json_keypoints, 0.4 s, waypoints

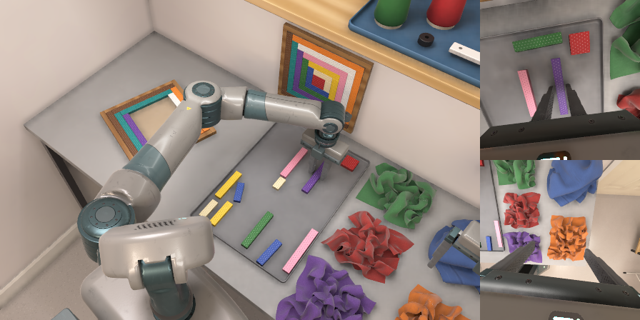R 520 -335 281, 0 0 -100, 0 -100 0, 128. L 690 136 25, 0 0 -100, 12 -99 0, 31. Camera -31 -240 1172, 42 41 -81, 70 -72 -1
{"right": {"points": [519.9, -335.1, 401.2, 519.7, -261.0, 281.2, 519.6, -409.0, 281.2]}, "left": {"points": [689.8, 136.5, 144.9, 693.0, 111.3, 25.0, 687.0, 161.6, 24.9]}}

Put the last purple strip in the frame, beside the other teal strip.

{"right": {"points": [520.1, -334.1, 401.7, 519.2, -260.4, 281.5, 520.6, -408.4, 281.8]}, "left": {"points": [689.4, 136.5, 144.7, 690.8, 126.6, 24.7, 688.4, 146.4, 24.7]}}
